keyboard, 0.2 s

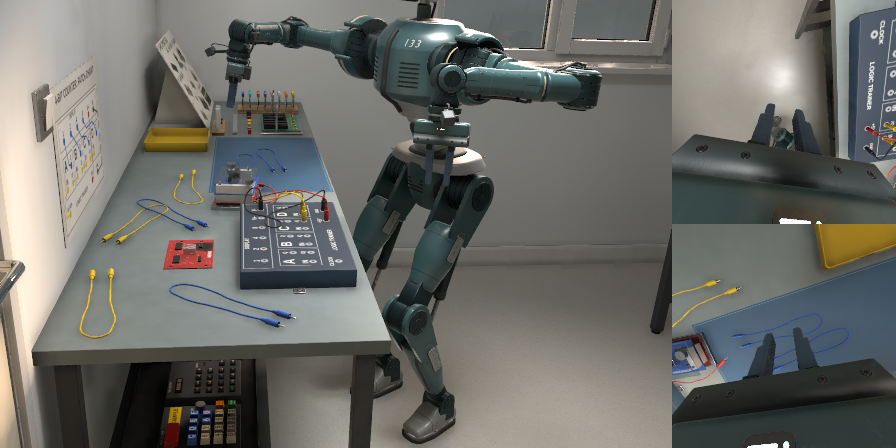R -297 438 2105, -17 99 0, -4 -1 100, 26. L 230 445 1427, -3 99 -16, -96 1 28, 26. Base. Camera 628, 1 36 93, 100 -4 0

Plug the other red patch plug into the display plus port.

R> d6 r3 s13 e6 l1
